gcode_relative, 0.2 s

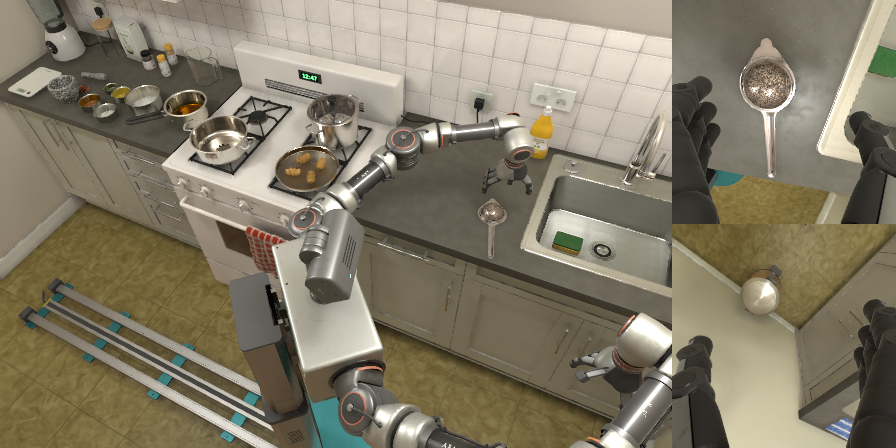R 566 -358 1190, 0 0 -100, 0 100 0, 126, tips 0 -75 145, 23 74 147, 0 74 147, -23 74 147. L 742 360 1060, 12 19 -97, 84 -54 0, 119, tips 0 69 145, 23 -68 147, 0 -68 147, -23 -68 147. Base. Camera -22 -647 2301, 12 64 -76, 96 -27 -8

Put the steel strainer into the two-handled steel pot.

T2 G91 G1 X0.0 Y0.0 Z0.0 A0.0 B0.0 C0.0 S119.6
